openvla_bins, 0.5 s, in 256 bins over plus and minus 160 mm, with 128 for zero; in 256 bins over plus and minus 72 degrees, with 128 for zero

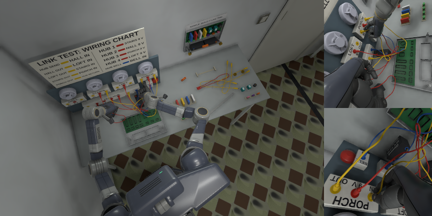R -129 -169 1418, -30 -88 37, -22 45 87, 0, tips 14 39 125, 17 53 126, 6 45 65, -10 42 57, -21 41 52. L -309 51 1276, -6 49 87, -49 74 -45, 14, tips 18 -27 107, 17 -67 107, 7 -43 74, -10 -40 66, -21 -39 59. Base. Camera 1474, -3 -36 -93

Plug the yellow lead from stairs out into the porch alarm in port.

130 131 127 128 128 128 0 128 126 129 128 129 129 128 128 129 128 128 129 128 128 128 129 128 128 128 128 128 37 128 128 128 128 128 128 128 128 128 128 128 128 128 128 128 128 128 128
